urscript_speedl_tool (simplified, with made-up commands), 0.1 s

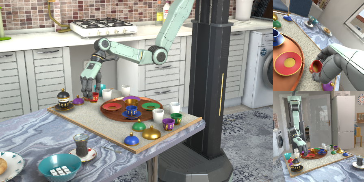R -224 587 1629, -1 100 -1, -47 -1 -88, 45, tips 20 23 148, 31 88 150, 8 87 150, -14 50 68. Base. Camera 671, 0 33 94, 100 0 0

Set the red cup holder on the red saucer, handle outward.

speedl(in_tool([0.163, -0.026, -0.014, 0.00, 0.00, -0.20]), a=5)
rq_move(187)
set_thumb([0.000, 0.000, 0.000])
set_index([0.000, 0.000, 0.000])
set_middle([0.000, 0.000, 0.000])
set_ring([0.000, 0.000, 0.000])
set_base([0.000, 0.000, 0.00])
